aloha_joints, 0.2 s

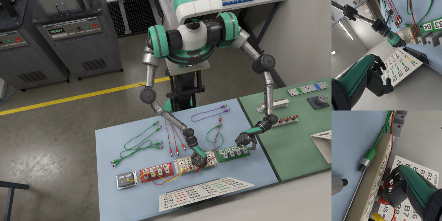R joints 55 26 -86 66 -22 -31 28, 666 -129 900, 76 -44 -47, 50 86 1, 2, tips 16 35 106, 18 58 109, 6 45 63, -10 43 56, -22 42 51. L joints 67 38 -83 56 -8 48 -9, 661 119 1059, 85 -49 -18, 50 87 1, 15, tips 17 -26 106, 18 -67 107, 6 -43 74, -10 -40 66, -21 -39 60. Torso joints 382. Base. Camera 823 -335 2021, -46 9 -88, 24 97 -3
[1.176, 0.663, -1.451, 0.984, -0.135, 0.834, -0.162, 0.15, 0.017, -0.026, 0.106, 0.018, -0.067, 0.107, 0.006, -0.043, 0.074, -0.010, -0.040, 0.066, -0.021, -0.039, 0.060, 0.966, 0.459, -1.507, 1.152, -0.387, -0.539, 0.494, 0.02, 0.016, 0.035, 0.106, 0.018, 0.058, 0.109, 0.006, 0.045, 0.063, -0.010, 0.043, 0.056, -0.022, 0.042, 0.051, 0.382, 0.000, 0.000, 0.000]

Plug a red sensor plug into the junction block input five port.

[1.175, 0.667, -1.451, 0.990, -0.135, 0.832, -0.162, 0.16, 0.017, -0.026, 0.106, 0.017, -0.068, 0.107, 0.006, -0.043, 0.075, -0.010, -0.040, 0.066, -0.021, -0.039, 0.060, 0.975, 0.464, -1.510, 1.167, -0.371, -0.548, 0.477, 0.00, 0.020, 0.056, 0.093, 0.023, 0.037, 0.093, 0.006, 0.045, 0.063, -0.010, 0.043, 0.056, -0.021, 0.041, 0.051, 0.382, 0.000, 0.000, 0.000]
